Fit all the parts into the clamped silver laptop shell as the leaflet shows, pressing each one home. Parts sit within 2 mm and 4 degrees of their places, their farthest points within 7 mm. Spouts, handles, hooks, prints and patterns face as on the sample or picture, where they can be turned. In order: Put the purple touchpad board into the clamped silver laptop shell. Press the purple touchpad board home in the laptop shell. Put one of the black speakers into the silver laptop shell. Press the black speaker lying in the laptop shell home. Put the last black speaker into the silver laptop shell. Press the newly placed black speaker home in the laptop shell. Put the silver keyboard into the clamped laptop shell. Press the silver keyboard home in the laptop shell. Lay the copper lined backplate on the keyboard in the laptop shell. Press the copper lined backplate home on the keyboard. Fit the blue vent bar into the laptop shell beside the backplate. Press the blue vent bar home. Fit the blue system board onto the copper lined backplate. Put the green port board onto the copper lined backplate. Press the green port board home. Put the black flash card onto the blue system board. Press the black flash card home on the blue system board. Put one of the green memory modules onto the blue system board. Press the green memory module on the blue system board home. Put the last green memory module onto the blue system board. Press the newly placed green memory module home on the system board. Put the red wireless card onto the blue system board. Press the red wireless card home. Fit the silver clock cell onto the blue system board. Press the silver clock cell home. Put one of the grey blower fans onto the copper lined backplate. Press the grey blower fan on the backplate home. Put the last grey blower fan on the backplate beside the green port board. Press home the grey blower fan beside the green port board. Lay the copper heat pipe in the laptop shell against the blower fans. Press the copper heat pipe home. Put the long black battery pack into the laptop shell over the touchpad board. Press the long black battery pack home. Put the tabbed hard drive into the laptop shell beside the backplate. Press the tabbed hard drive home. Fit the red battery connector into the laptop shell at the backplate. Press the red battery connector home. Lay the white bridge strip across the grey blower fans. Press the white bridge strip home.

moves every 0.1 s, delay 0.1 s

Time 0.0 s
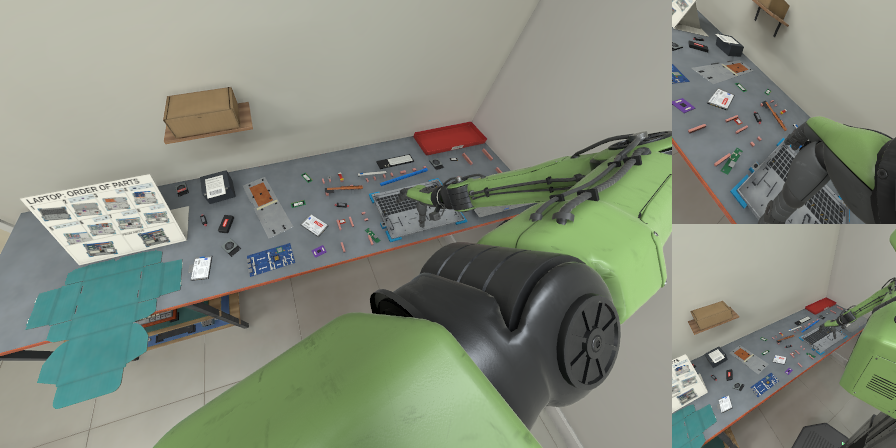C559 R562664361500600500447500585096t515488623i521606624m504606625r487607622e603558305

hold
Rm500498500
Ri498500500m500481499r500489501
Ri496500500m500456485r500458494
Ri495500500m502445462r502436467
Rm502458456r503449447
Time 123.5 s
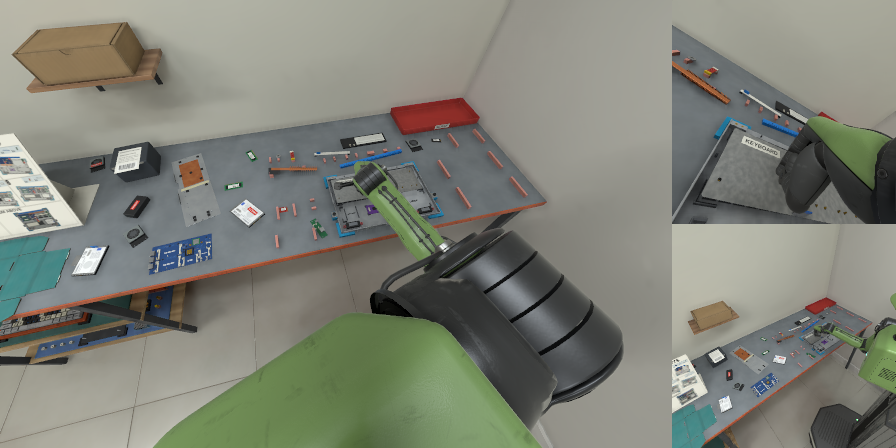C559 R515653381501599512506488599000t521544580i517548624m506543574r490540566e557624293

R487498500
hold
hold
hold
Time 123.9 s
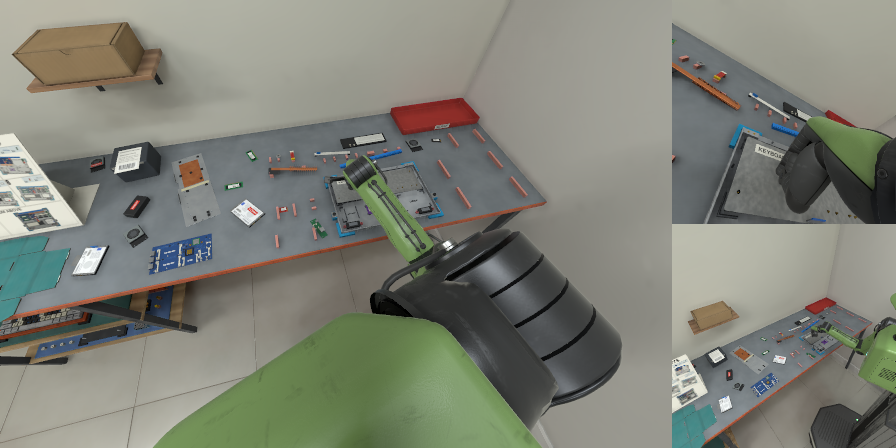C559 R511653381500600509506491599000t521544580i517548624m506543574r490540566e553624294

R499501500
R499507500e500506499
R500515500e500515499
R500521499e501521499
R500519500e500520500
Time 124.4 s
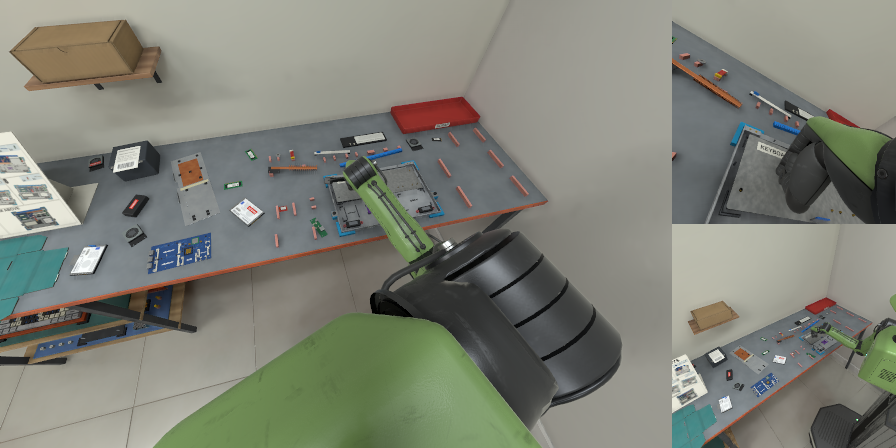C559 R511653381500600509506491599000t521544580i517548624m506543574r490540566e553625294

R500514499i499504502e500514500
R501514499i499504502
hold
Ri500501500
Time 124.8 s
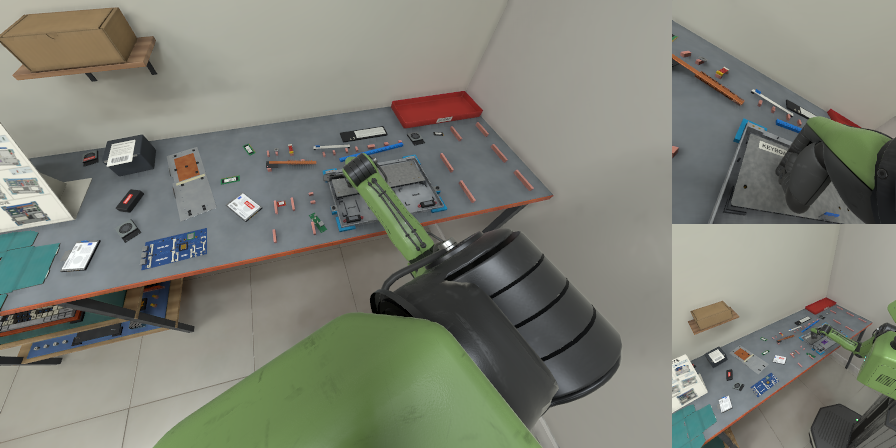C559 R510650382499599511505489599000t521544580i517547624m506543574r490540566e553624296

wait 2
Ri500501500
R502514500i499504501
R502515499
R502515499i499505502
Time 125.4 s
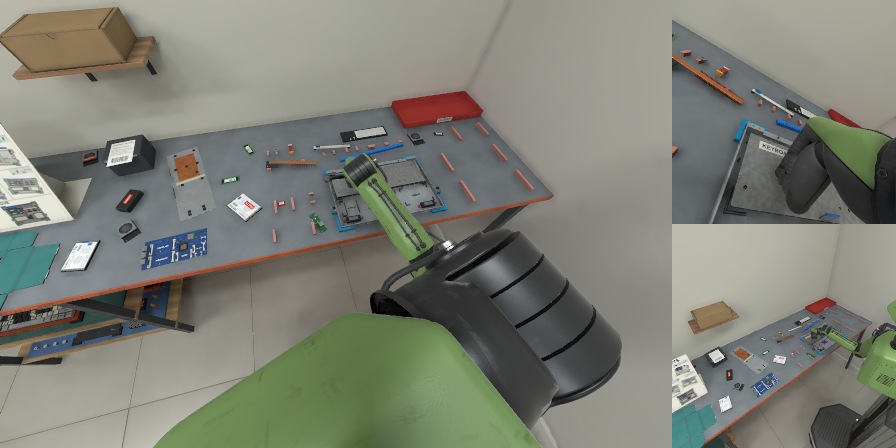C559 R510650383499599511505489599000t521543580i518545623m506543574r490540566e553624296

hold
Ri499503501
Ri499505502
Ri499506502
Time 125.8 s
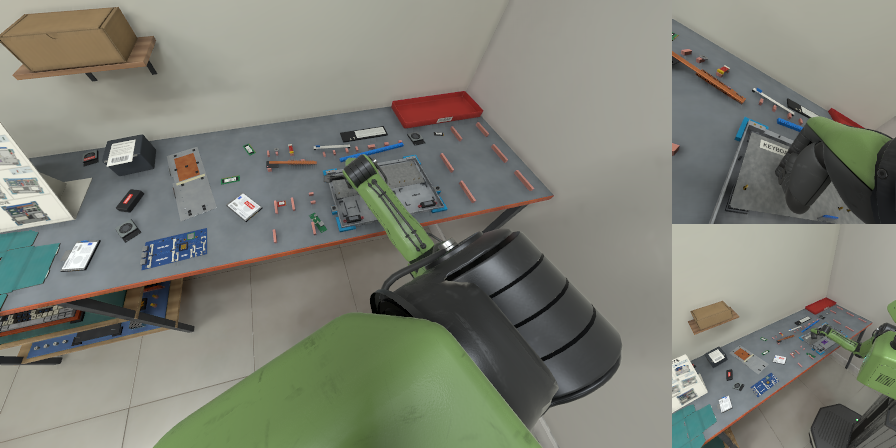C559 R510651382499599511505489599000t521544580i518546624m506543574r490540566e553624295

R502511499
R502507500i499507502
R502500500e500492498
R502490501e500483499
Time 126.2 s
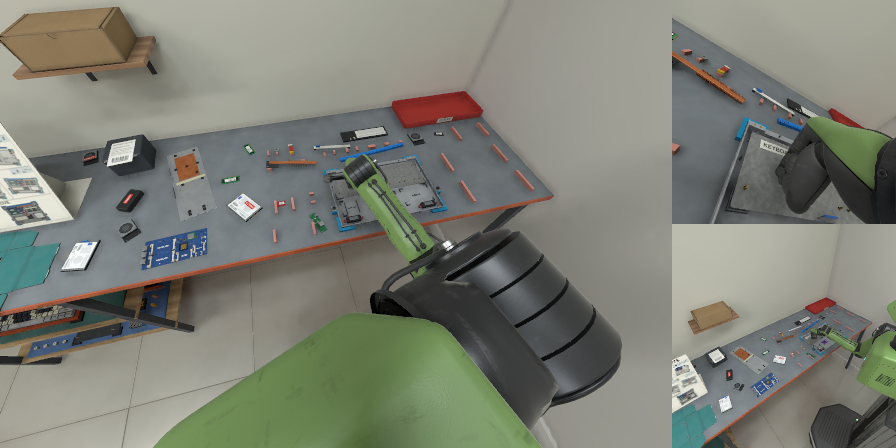C559 R511651382500599510506490599000t521544580i517547624m506543574r490540566e553624295

R501478501i499506502e500476500
R500472500i500501500e500476501
R500474499i500498500e501476501
R501476500e501477500
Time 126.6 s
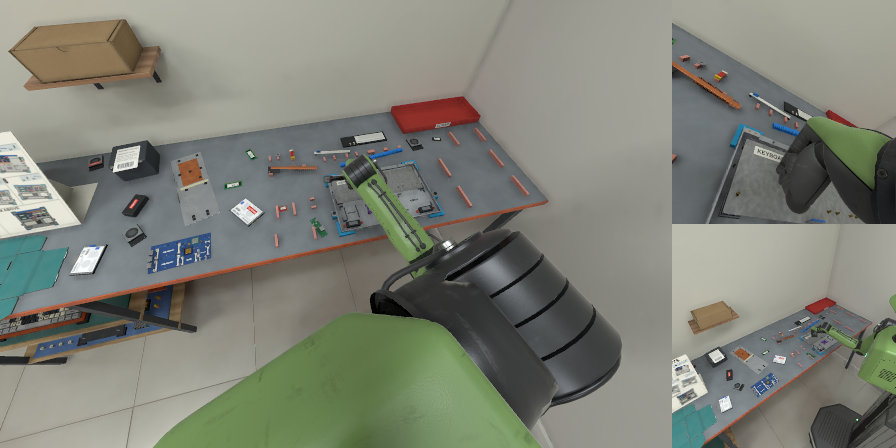C559 R511651381500600509506491599000t521544580i517551625m506543574r490540566e553624295

R501478501e501477500
R500478501e500477500
R500477500i500499500e500477500
R500476499e500477500
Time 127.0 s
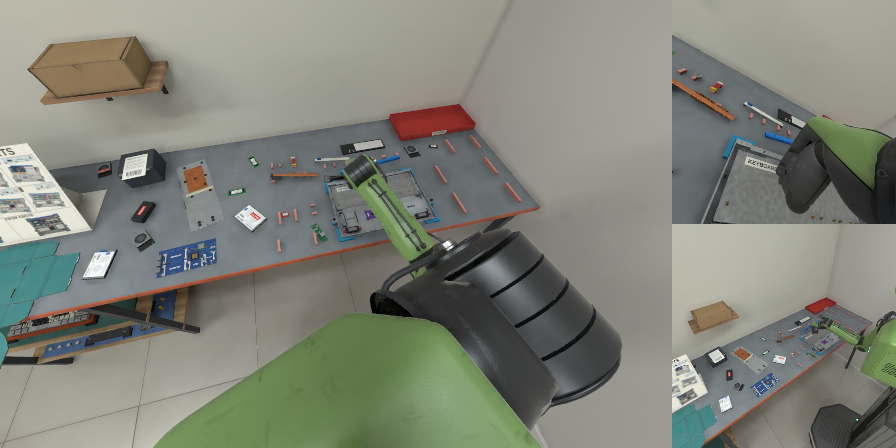C559 R511652381500600509506491599000t521544580i517548624m506543574r490540566e553623295

R500477500i500499500e501477500
R500481500e500478499
R500487500i500501500e500481498
hold
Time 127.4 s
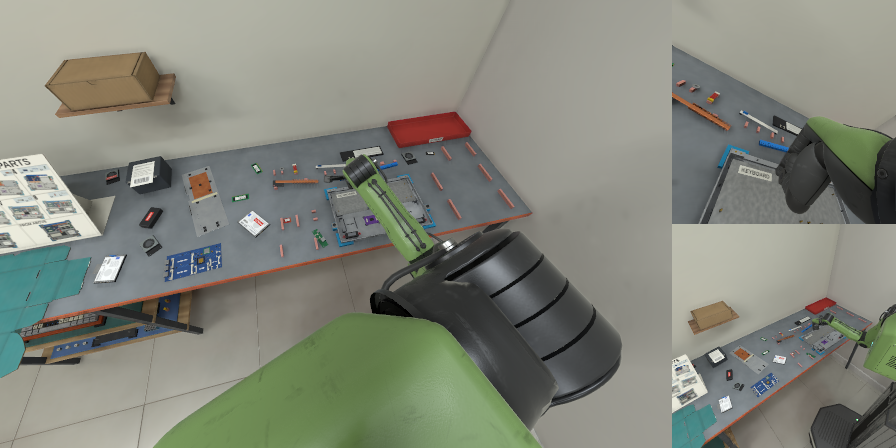C559 R511652381500600509506491599000t521544580i517547624m506543574r490540566e553624295

hold
Ri500502501
Ri500502501
hold
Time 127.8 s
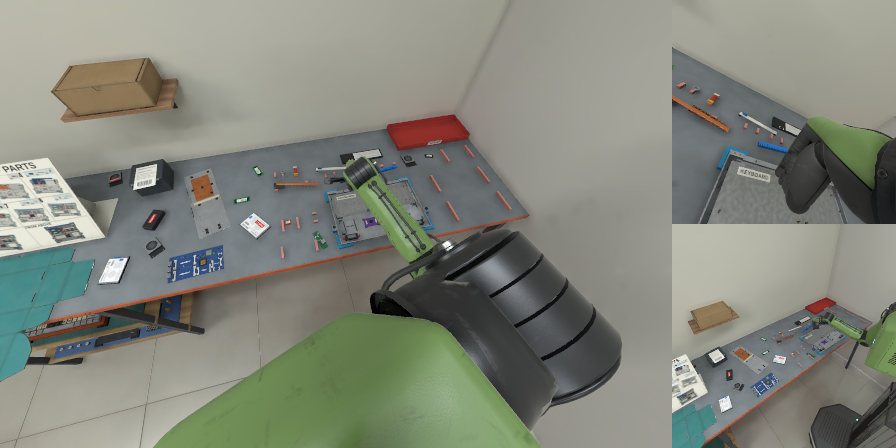C559 R511653381500600509506491599000t521544580i518546624m506543574r490540566e553624294

Ri499502500
Rt500500510i498511503
Rt498490531i497530504
Rt495465543i496545503
Rt495447531i500543498
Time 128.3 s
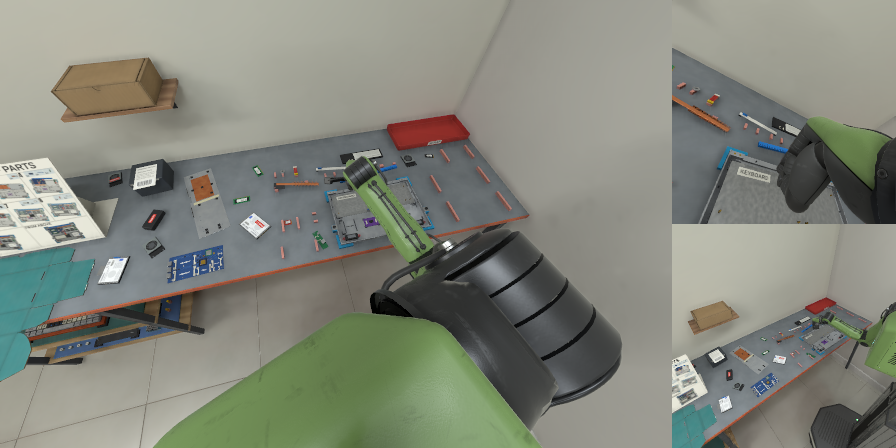C559 R511653381500600509506491599000t520541601i515564628m506543574r490540566e553624294

Rt497458514i501534495
Rt499475500
Rt500490498i500510497
hold
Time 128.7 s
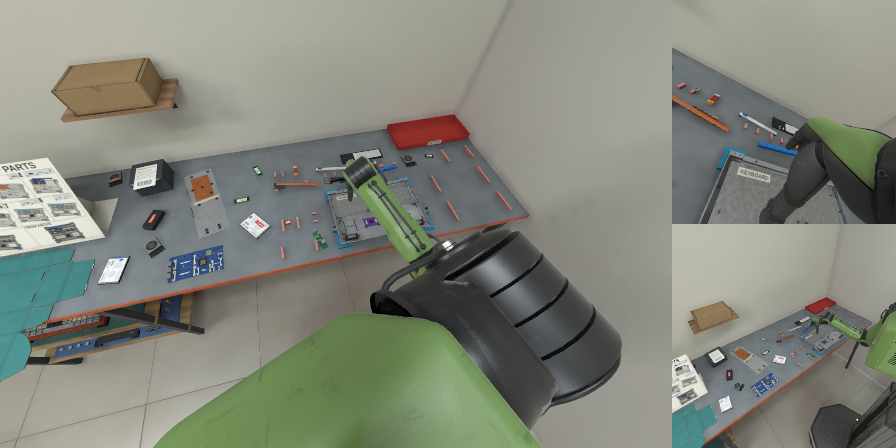C559 R511653381500600509506491599065t516493624i516602625m506543574r490540566e553624294

hold
B499500501
B495500510
B487500525
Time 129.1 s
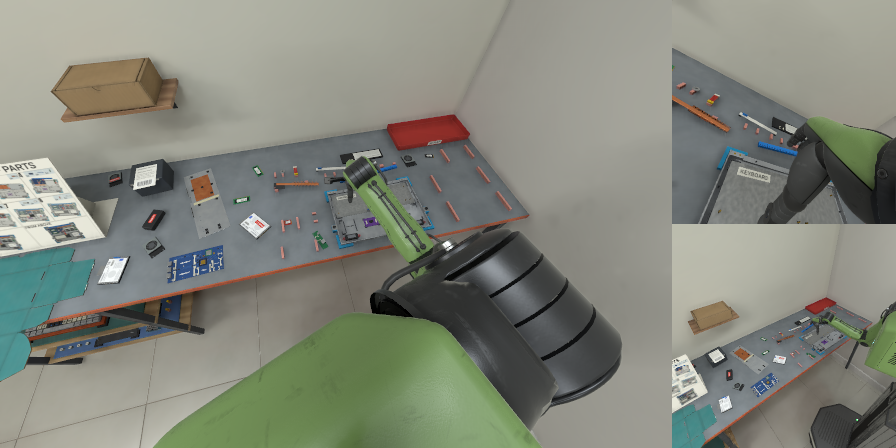C559 R511653381500600509506491599071t516488623i515605624m506543574r490540566e553624294

R499499499 B479499543
B471499557
R499498498 B466498567
B462498572
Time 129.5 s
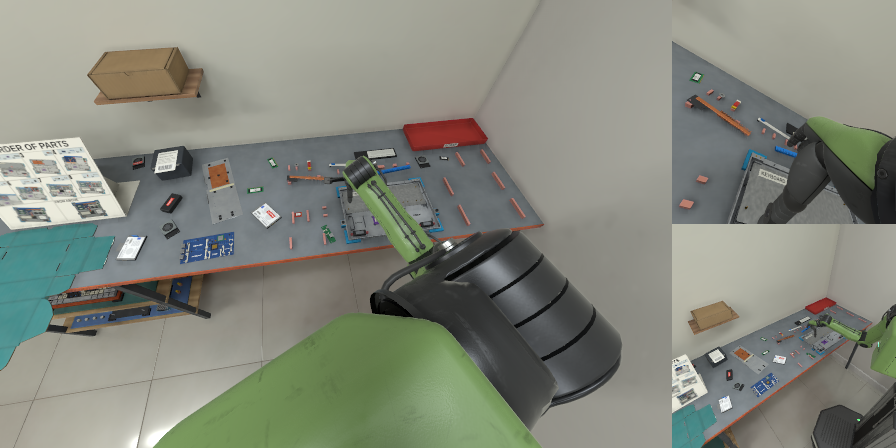C559 R511653381500600509505491599071t516488623i515605624m506543574r490540566e552624294

B462497575
R500500500500500500500 B463498571
B467498564
B473499552
